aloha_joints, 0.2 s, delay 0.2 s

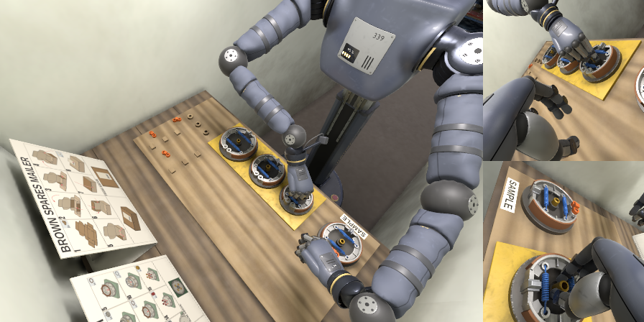R joints 66 13 -106 98 35 -40 43, 403 125 61, 2 4 -100, 41 91 5, 1, tips 17 35 124, 16 58 125, 7 44 63, -10 43 56, -22 41 51. L joints 55 33 -41 46 98 -103 -113, 565 272 144, 1 -24 -97, 44 87 -21, 31, tips 15 -24 124, 24 -70 125, 7 -70 126, -10 -40 66, -22 -39 60. Torso joints 786. Base. Camera 806 240 800, -39 -40 -83, -75 66 3
[0.962, 0.575, -0.712, 0.802, 1.714, -1.793, -1.967, 0.33, 0.015, -0.024, 0.124, 0.024, -0.070, 0.125, 0.007, -0.070, 0.126, -0.010, -0.040, 0.066, -0.022, -0.039, 0.060, 1.151, 0.225, -1.859, 1.713, 0.614, -0.701, 0.752, 0.01, 0.017, 0.035, 0.124, 0.016, 0.058, 0.125, 0.007, 0.044, 0.063, -0.010, 0.043, 0.056, -0.022, 0.041, 0.051, 0.786, 0.000, 0.000, 0.000]

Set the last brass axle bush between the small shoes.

[0.963, 0.574, -0.712, 0.800, 1.714, -1.793, -1.968, 0.33, 0.016, -0.023, 0.124, 0.024, -0.069, 0.125, 0.007, -0.070, 0.126, -0.010, -0.040, 0.065, -0.021, -0.039, 0.060, 1.152, 0.224, -1.859, 1.711, 0.616, -0.700, 0.751, 0.06, 0.017, 0.031, 0.124, 0.016, 0.062, 0.125, 0.007, 0.045, 0.063, -0.010, 0.043, 0.056, -0.022, 0.041, 0.051, 0.786, 0.000, 0.000, 0.000]
